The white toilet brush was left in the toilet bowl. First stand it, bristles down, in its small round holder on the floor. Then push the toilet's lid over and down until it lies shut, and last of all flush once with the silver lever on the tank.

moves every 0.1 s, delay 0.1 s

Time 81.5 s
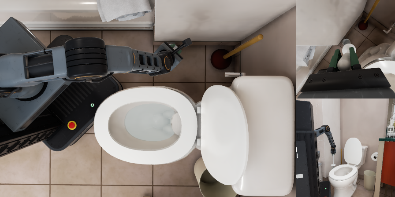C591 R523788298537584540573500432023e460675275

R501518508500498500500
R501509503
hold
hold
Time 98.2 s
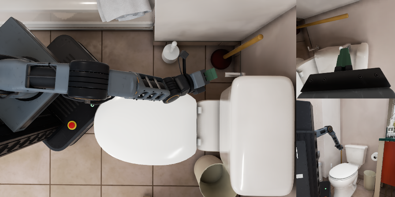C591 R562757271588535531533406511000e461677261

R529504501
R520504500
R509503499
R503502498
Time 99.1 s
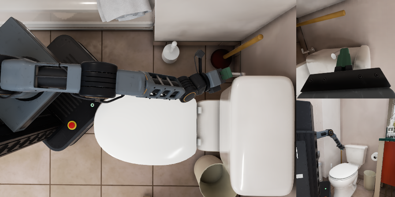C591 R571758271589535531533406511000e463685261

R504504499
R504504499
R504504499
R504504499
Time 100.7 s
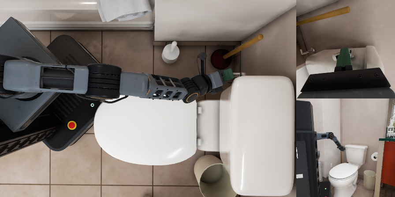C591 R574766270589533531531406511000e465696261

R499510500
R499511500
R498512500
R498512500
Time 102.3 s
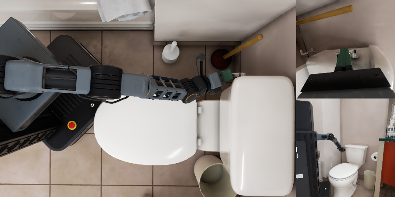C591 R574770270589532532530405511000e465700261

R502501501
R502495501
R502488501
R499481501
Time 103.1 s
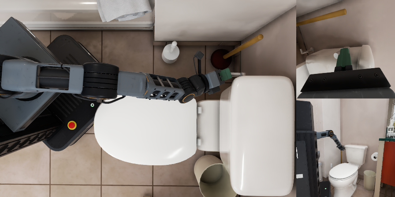C591 R569760270589532531530405511002e464688261

R452482499500499500540
R448484499500499500540
R448485499500499500540
R451488500500500500540
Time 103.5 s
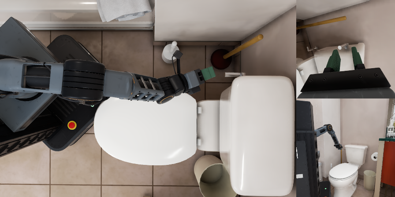C591 R549753270589532533530405511038e457669260

R455490500500500500540
R463492500500499500540
R471493500500499500533
R483496500
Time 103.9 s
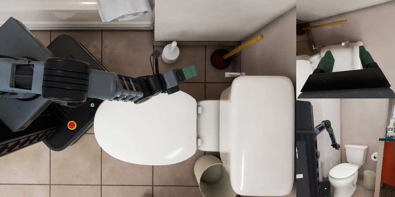C591 R530748270589532533530405512079e449656259

hold
hold
hold
hold
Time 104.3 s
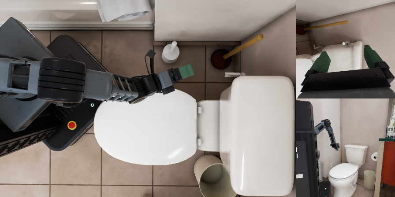C591 R529748270589532533530405512094e449656259

hold
hold
hold
hold
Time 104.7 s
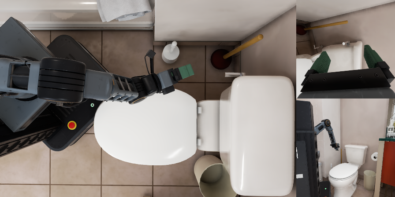C591 R529748270589532533530405512094e449656259

hold
hold
hold
hold
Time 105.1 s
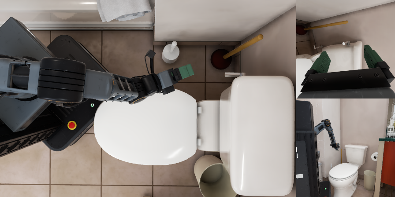C591 R529748270589532533530405512094e449656259

hold
hold
hold
hold
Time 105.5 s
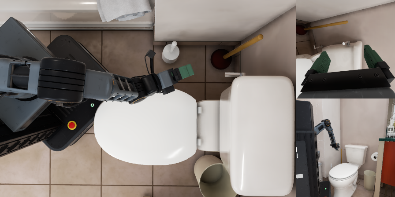C591 R529748270589532533530405512094e449656259

hold
hold
hold
hold
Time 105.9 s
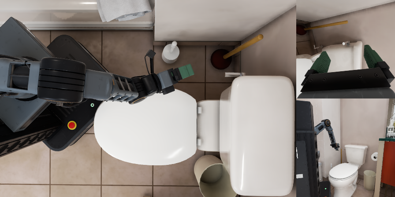C591 R529748270589532533530405512094e449656259

done
